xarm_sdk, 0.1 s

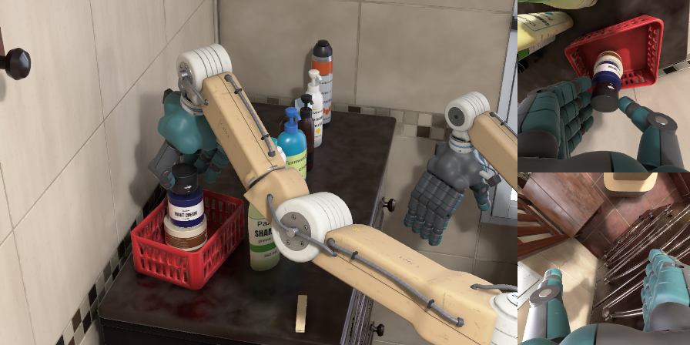R 661 -242 1107, 0 0 -100, 0 100 0, 156, tips 0 -96 181, 43 93 184, 14 93 184, -14 93 184, -43 93 184. L 771 381 1376, 38 1 -93, -28 95 -10, 48, tips 0 41 180, 43 -33 184, 14 -33 184, -14 -33 184, -43 -33 184. Camera -508 980 2237, 73 -44 -53, -52 -86 -1
right.set_servo_cartesian([661.4, -241.6, 1107.0, -179.8, -0.1, -180.0])
right.set_gripper_position(850)
right.move_thumb(0.0, -95.8, 180.6)
right.move_index(42.7, 92.9, 183.7)
right.move_middle(14.2, 92.9, 183.7)
right.move_ring(-14.2, 92.9, 183.7)
right.move_little(-42.7, 92.9, 183.7)
left.set_servo_cartesian([771.5, 381.1, 1376.2, -173.7, 21.2, -161.4])
left.set_gripper_position(260)
left.move_thumb(0.0, 40.5, 179.7)
left.move_index(42.7, -33.2, 183.6)
left.move_middle(14.2, -33.2, 183.6)
left.move_ring(-14.2, -33.2, 183.6)
left.move_little(-42.7, -33.1, 183.6)

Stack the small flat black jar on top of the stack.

right.set_servo_cartesian([661.2, -241.3, 1107.2, -179.9, -0.1, -180.0])
left.set_servo_cartesian([771.4, 380.3, 1370.5, -173.6, 21.1, -161.4])
left.set_gripper_position(179)
left.move_thumb(0.0, 21.9, 175.4)
left.move_index(42.7, -25.4, 181.7)
left.move_middle(14.2, -25.5, 181.7)
left.move_ring(-14.2, -25.4, 181.7)
left.move_little(-42.7, -25.4, 181.7)
